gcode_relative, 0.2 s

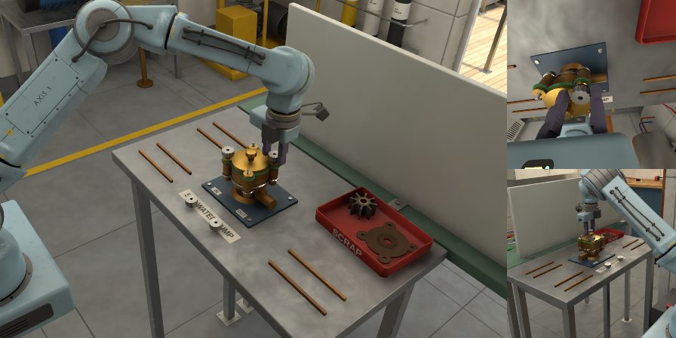R 618 -208 115, 0 0 -100, 4 -100 0, 34. Base. Camera 31 -811 717, 52 60 -60, 78 -63 4

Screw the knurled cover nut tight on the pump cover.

G91 G1 X6.6 Y2.2 Z-0.7 A0.0 B0.0 C25.7 S33.8
